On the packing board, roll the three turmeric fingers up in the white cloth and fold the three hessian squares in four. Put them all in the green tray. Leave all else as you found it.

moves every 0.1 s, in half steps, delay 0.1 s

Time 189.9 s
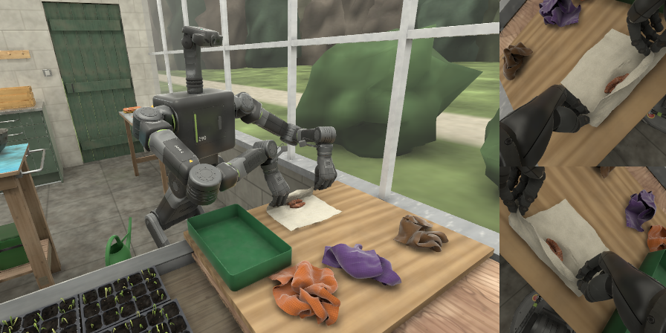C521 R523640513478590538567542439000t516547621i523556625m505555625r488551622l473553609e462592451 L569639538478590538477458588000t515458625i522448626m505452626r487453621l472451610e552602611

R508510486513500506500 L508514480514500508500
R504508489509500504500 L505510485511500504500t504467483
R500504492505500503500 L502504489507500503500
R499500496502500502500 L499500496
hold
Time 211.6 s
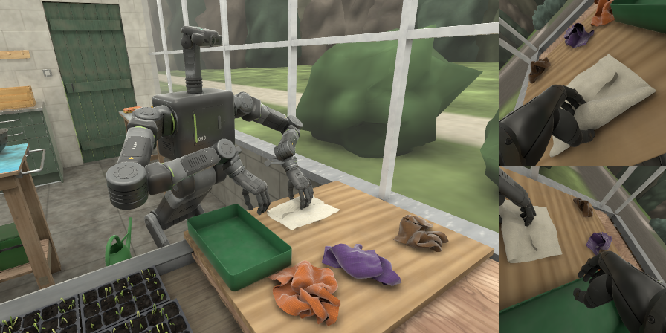C521 R503623473500600500596500471022t515528624i521566625m504566625r488565622l472568609e420579426 L545649525500600500448500585050t515485624i522419626m504421625r487427622l472424609e552593623

R502500508502504498500 L501496496511500506500
R502500510502506498500 L501496496514500508500
R502498508502506498500 L501494496516500509500
R502498510501506496500 L501494496516500509500r500501500l500501500
R502500510501506496500 L503496495516502509500t501489499i499508499m500503500
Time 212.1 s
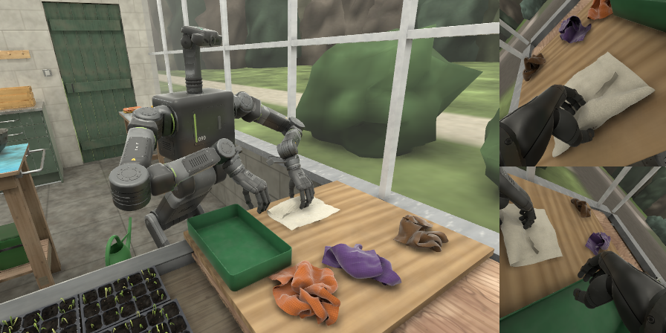C521 R503623475503600501594498467022t515528624i521566625m504566625r488565622l472568609e422580427 L546648525493599511448487584048t514484624i521420626m504423625r487427622l472425609e554594617

R502500510502506498500 L501496496516502509500
R502498512502506498500 L501496496516500507500l500501500
R503498514501506496500e512518508 L501496496516500507500t501492499i500506500r500501500
R503500516501506496500 L501496496514500509500l500501500
R503500514502506498500 L501496496514500509500i500506500r500502500l500501500
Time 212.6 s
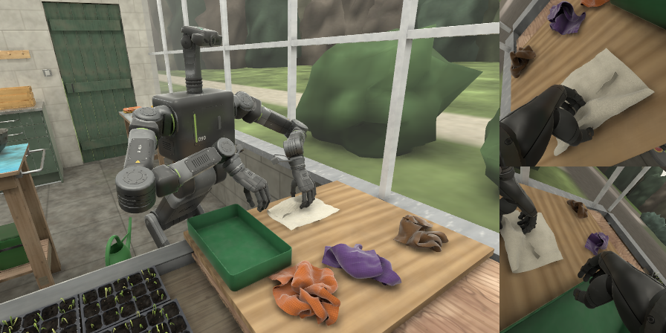C521 R504624479506600502592495461022t515528624i521566625m504566625r488565622l472568609e425584429 L546646524485596525450471582043t514482624i521422625m504425625r487428622l472426609e557596609

R503500514502506498500 L501496496516500509500t501493499m500501499l500502500
R503500516501506496500 L501496494516500509500t501493499
R503500518501506496500 L501496494516500509500i500505499m500502500r500501500
R503500518501508496500 L501496494516500509500
R504500520501508496500 L501496494516500509500t501495500r500501500l500501500
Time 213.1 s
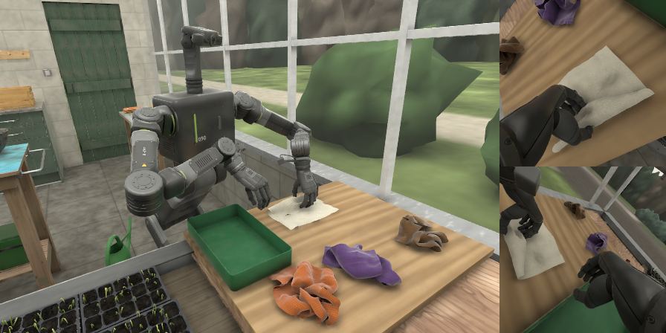C521 R506624483510599503589493456022t515528624i521566625m504566625r488565622l472568609e430587431 L547645523477589538454455576036t514478624i521426625m504427625r487430622l472428609e559597600

R504500520501506496500 L501496496514500508500t501495500i500503500m500501500r500502500l500502500
R504500520501506496500 L501496494514500508500t501494499i500504500m500502500
R504500520501506496500 L503496493516500509500t501493499i500505500m500503500r500502500l501502500
R502500520501506496500 L503494493516500509500t501494499i500505500m500503500r500502500l501503500
R502500520503506495500 L503494495514500508500t500495500m500503500r500503500
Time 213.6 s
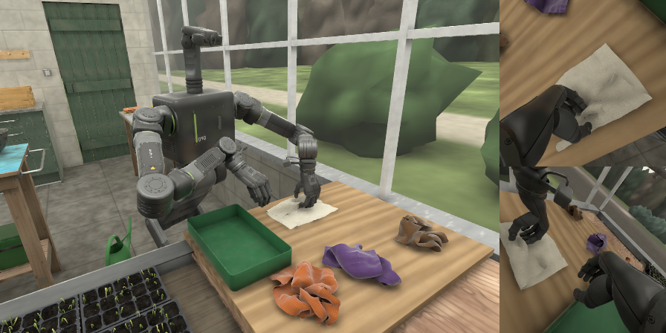C521 R507624489514599504586490450022t515528624i521566625m504566625r488565622l472568609e435591434 L547644522469580551458440569024t516470623i521432625m504430625r487432622l472430609e560597591

R502502522503506495500 L503494495514500508500t499506502i500498501m500500501r500497500l500497500
R501500518501506496500e522504510 L501496496511500506500
R500500508e515496503 L499496496507500503500m500499500
Re504496501 Lt500503500
R498498500
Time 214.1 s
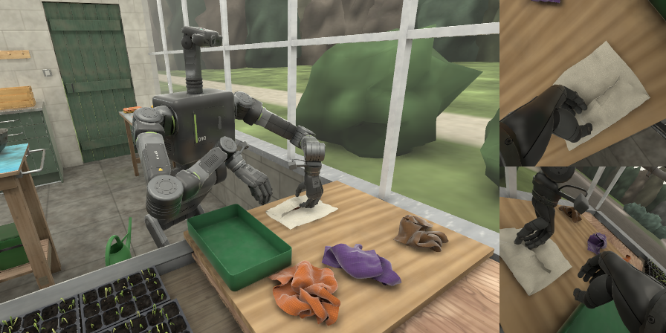C521 R508625492517598505583488446022t515528624i521566625m504566625r488565622l472568609e439592436 L548643521465573558462432563029t515475625i521431626m504431625r487430622l473428609e560597586

Rt500498500i500502500m500502500r500502500l500502500 Lr500501500
R502500498498496502500t500492500i500507500m500507500r500508500l500508500 L500492498496502499500t500506500i500495500m500495500r500495500l500495500
R509500496499490504500t500487500i500512500m500513500r500510500l500512500 L503484493492506500500t500511500i500489500m500489500r500489500l500489500
R519500492497482507500t500487500i500513500m500513500r500511500l501510500 L506476487485510499500t500511500i500489500m500489500r500489500l500489500
R526502489496474509500t500491500r500509500l500507500 L509470482481512498500
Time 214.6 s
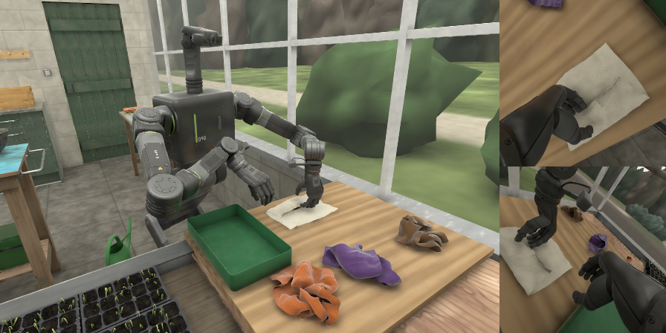C521 R510625492514599505586490451042t515519624i521575625m504576625r488574622l472578609e439590435 L549641520467576556464435567045t515483625i521423626m504423625r487422622l472420610e561596587

R530504488496472509500l500504500 L515470483479514498500
R531506490495474507500 L520476486479518498500
R523506493497478505500 L518486490482522500500
R518504497498480502500l500501500 L513492495482524500500
R512504498500482502500 L512494498484526499500
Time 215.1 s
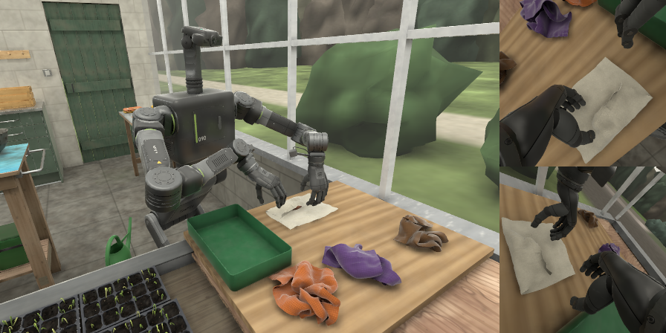C521 R517627489506600503596495473054t515512624i521581625m504581625r488581622l473583609e440584433 L554636516477586546476449583054t515488624i521419626m504418625r487418622l472416609e562594592

R512504498500484500500 L512494498484528501500
R514506499498482500500 L514498497484528501500
R514508499498482500500 L514500499484528501500
R514506499498482500500 L516498499484528501500
R514506499498484500500 L518496499484528499500
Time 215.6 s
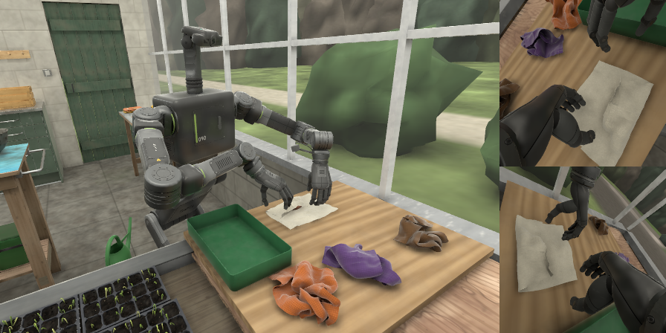C521 R522629489504600502599496490054t515512624i521581625m504581625r488581622l472584609e440582432 L559636515487592537500463593054t515488624i521419626m504418625r487418622l472416609e562593596

R516506499500484502500 L516498499484528499500
R516506499500482502500 L516500501484528501500
R516506499498482500500 L518498500486528501500
R514508499498482500500 L518498499486528501500
R514508499500482500500 L516498499484528501500
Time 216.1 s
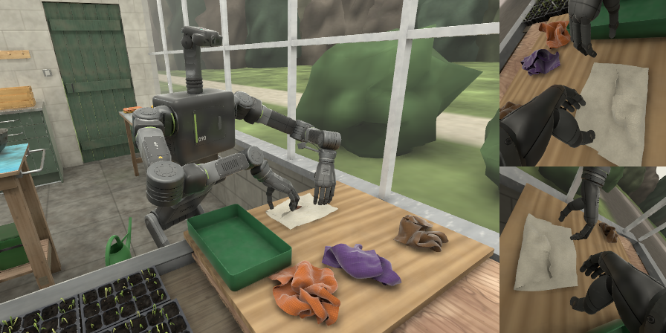C521 R527632489502600502600498506054t515512624i521581625m504581625r488581622l472584609e443580433 L564636514495597525525477594054t515488624i521419626m504418625r487418622l472416609e561593599

R514506499500482500500 L516500501484528499500
R514506499498484500500 L516500499484528499500
R514506499498484500500 L516500499484528501500
R512508498498482500500 L514500499484528501500
R512508498500482500500 L512502500484528501500
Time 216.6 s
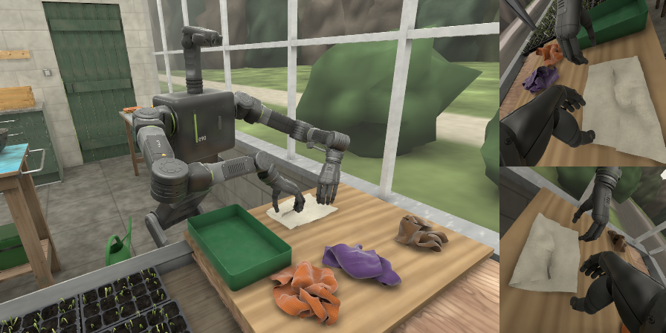C521 R531634488501600500597499523054t515512624i521581625m504581625r488581622l472584609e445578433 L570637513499599510549491587054t515488624i521419626m504418625r487418622l472416609e561594600

R514510499500482500500 L514504499486528501500
R518516499500480500500 L518508499488528500500
R522528498500478500500 L520520498492530500500
R525540501500474500500e529494515 L520534498498532498500
R519538523502472500500e554442516 L514532497500524500500
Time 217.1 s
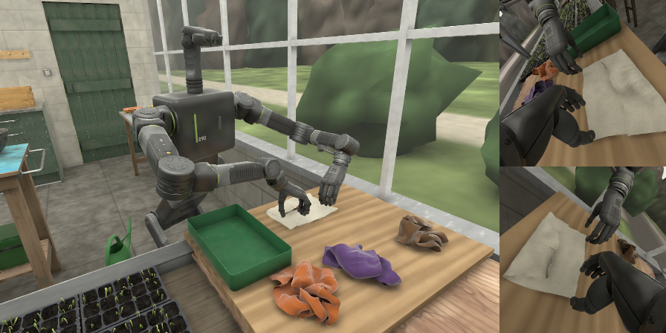C521 R536640488500600500591500541054t515512624i521581625m504581625r488581622l472584609e451578436 L575641513500600500571500570054t515488624i521419626m504418625r487418622l472416609e561596594

R509526525502478500500e574380522 L508520498500516500500
R506512489498494498500e569362531 L504510501500510498500
R502500469e535414522 L500502502500506498500
R497498482
L495498497502500500500
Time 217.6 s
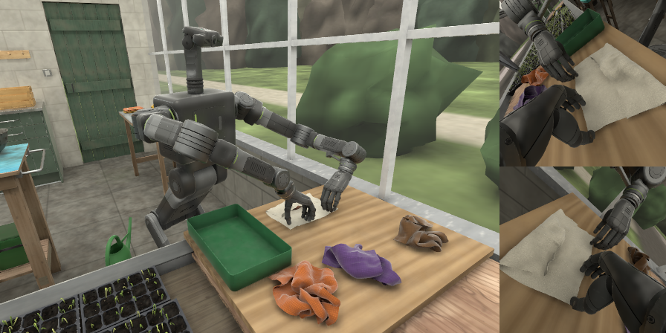C521 R539646488500600500586500551054t515512624i521581625m504581625r488581622l472584609e463554441 L577646513500600499579500561054t515488624i521419626m504418625r487418622l472416609e561597591

hold
R498500502 L498500500
R499504506 L496504503
R497508507e500516500 L496508503
R495510507e498522498 L494510501
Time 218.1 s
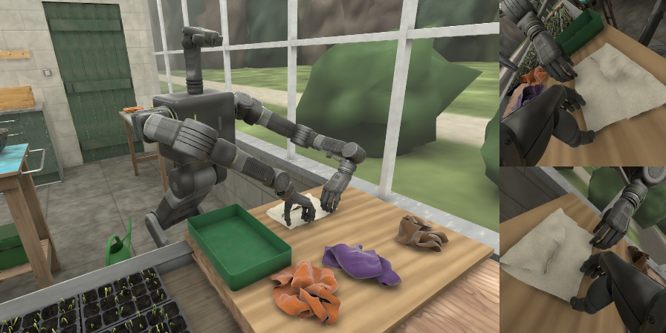C521 R539647488500600500586500551054t515512624i521581625m504581625r488581622l472584609e463556441 L577647513500600500579500561054t515488624i521419626m504418625r487418622l472416609e560597591

R497510505e498522498 L494510499
Re500512500
hold
hold
hold
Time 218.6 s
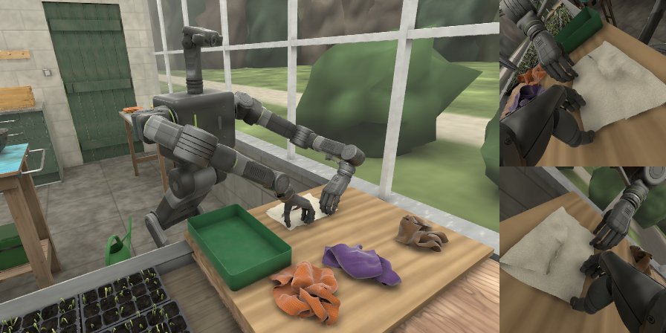C521 R539649489500600500586500551054t515512624i521581625m504581625r488581622l472584609e463558441 L576649513500600500579500561054t515488624i521419626m504418625r487418622l472416609e560597591

R496498501
R496500501 L498500500
R498504500 L498502500
R498504500 L496504501
R496504501 L496504501
R496504501 L498502498
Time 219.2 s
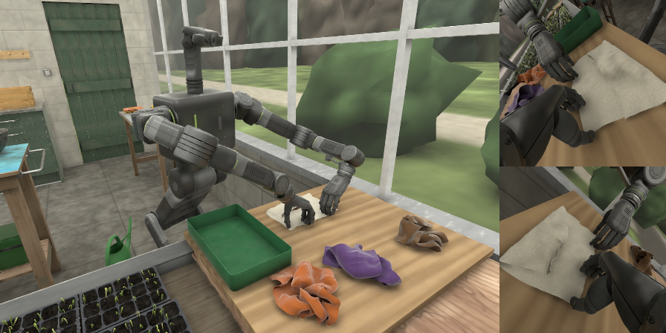C521 R539650489500600500586500551054t515512624i521581625m504581625r488581622l472584609e463559441 L576650513500600500579500561054t515488624i521419626m504418625r487418622l472416609e560598591

R496506501 L498504498
L498504500
hold
hold
Rt500504500i500497500m500497500r500497500l500498500 Lt500496500i500503500m500503501r500503500l500503500
R498504500t500506500i500495500m500495500r500495500l500496500 L496504499t500494500i500505500m500505501r500505500l500504500
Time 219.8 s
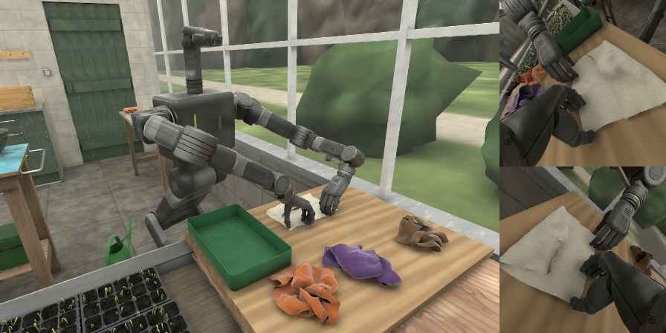C521 R539650489501600500586499551054t515512624i521581625m504581625r488581622l472583609e463559441 L576650512500600500579501561053t515487624i521419626m504419625r487419622l473417609e560598590

R500504502i500495500r500495500l500496500 Lm500505500r500505500l500504500
R503504504t500505500i500495500m500496500r500495500l500496500 L496504499t500495500i500505500m500505500r500505500l500504500
Rt500504500i500496500m500496500r500495500l500496500 L496504499t500496500i500506500m500505500r500505500l500504500
R500502502t500504500i500496500m500496500r500495500l500496500 L494504499t500496500i500506500m500505500r500505500l500504500
R502504502t500504500i500496500m500496500r500495500l500496500 L494504499t500495500i500507500m500505500r500506500l500504500
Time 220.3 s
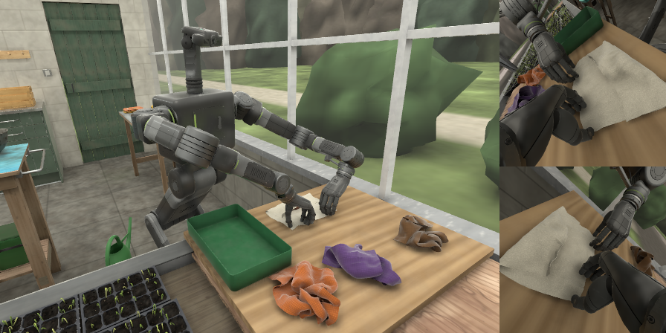C521 R540650490500600500586500551042t515517624i521573625m504576625r488572622l472577609e464560442 L575650511500600500579501561041t515481625i521426626m504425625r487427622l472424609e560598590

R503504504t500505500i500496500m500496500r500495500l500496500 L496504499t500495500i500507500m500505500r500506500l500504500
R501504504i500496500m500496500r500495500l500496500 L496504499t500495500i500507500m500505500r500506500l500504500
R500504502t501505500i500496500m500496500r500495500l500495500 L496504499t500495500i500508499m500505500r500506500l500505500
R502504502t501505500i500496500m500496500r500495500l500495500 L496504499502498498500t500495500i500509499m500505500r500506500l500505500
R503504504t501505500i500496500m500496500r500495500l500495500 L496504499t500495500i500508499m500505500r500506500l500505500
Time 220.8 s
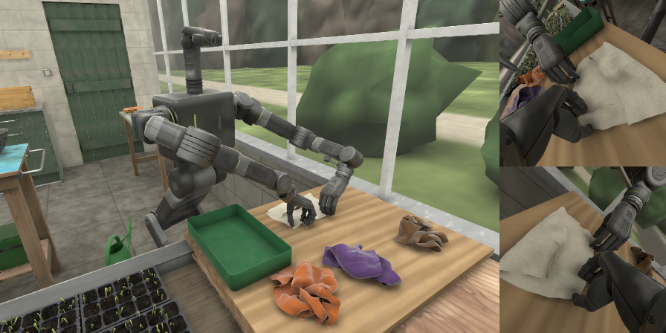C521 R542650491500600500586500551033t515520624i521568625m504570625r488564622l472569609e465560443 L574650510500600500579500562026t515475625i521433626m504433625r487437622l472431609e559599590

R503504504t500506500i500495500m500496500r500494500l500495500 L496504499t500494500i500507500m500505500r500506500l500506500
Rt500506500i500495500m500496500r500494500l500494500 L496504499t500494500i500507500m500505500r500506500l500506500
R500504502t500506500i500495500m500496500r500494500l500494500 L496504501t500494500i500507500m500505500r500506500l500506500
R502504502t500506500i500494500m500496501r500494500l500494500 L496504501502500500500t500494500i500505499m500505500r500506500l500506500
R503504504t500506500i500494500m500496501r500494500l500494500 L496504501t500494500i500502499m500506500r500506499l500506500
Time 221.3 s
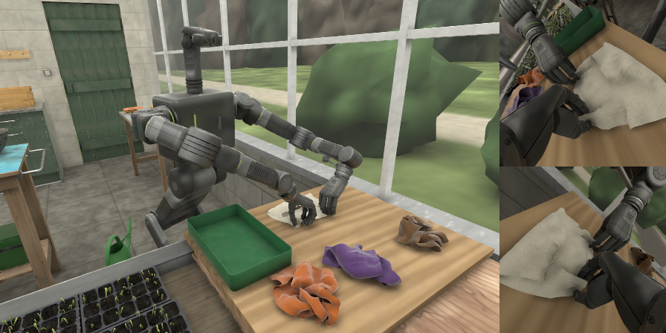C521 R543650491500600500586500551021t515527625i521562626m504563625r488555622l472560610e466560443 L573650510500600500579500562010t515466625i521440627m504441626r487447622l472440609e559599589

Rt500506500i500493500m500495500r500494500l500494500 L494504499t500494500m500506500r500506499l501506500
R500506502t500506500i500493500m500494500r500494500l501494500 L494504499t500494499m500506499l501506500
R500506502t500506500i500492500m500494500l501494500 L493504497t500493500m500506500r500503500l500506500
R498504502t500506500i500492499m500494500l500494500 L493504497t500493500m500506500l500505500
Rt500507500i500492498m500494500 Lm500506500
